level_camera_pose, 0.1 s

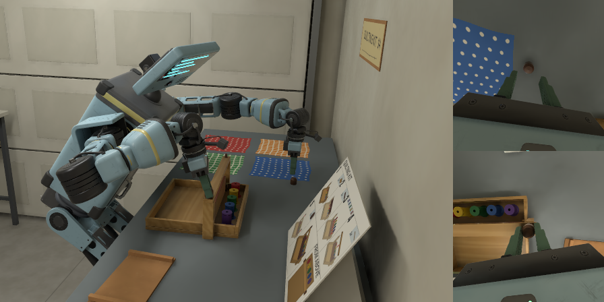R -37 506 1133, 31 95 1, 4 0 -100, 25. L 282 597 1573, 0 100 1, -22 1 -98, 46. Base. Camera 662, 1 32 95, 100 -3 0
R491627533531595501504500400025 L570649643500600501478501402046 B500500500

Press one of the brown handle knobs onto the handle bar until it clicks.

R491630533529596501504500400000 L571649643500600501478501402046
